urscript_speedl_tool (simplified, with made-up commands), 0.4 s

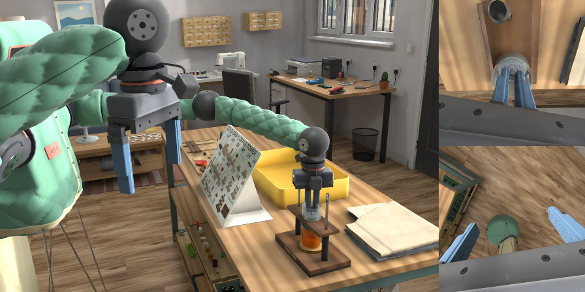R -111 222 564, 0 100 0, -45 0 -89, 110. L 253 581 1105, 0 100 -1, 100 0 3, 11. Base. Camera 742, -1 32 95, 100 5 0

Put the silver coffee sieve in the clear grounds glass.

right: speedl(in_tool([0.001, 0.000, 0.001, 0.00, 0.00, 0.00]), a=5)
right: rq_move(0)
left: speedl(in_tool([0.001, -0.001, 0.002, 0.00, 0.00, 0.00]), a=5)
left: rq_move(196)
set_base([0.000, 0.000, 0.000])
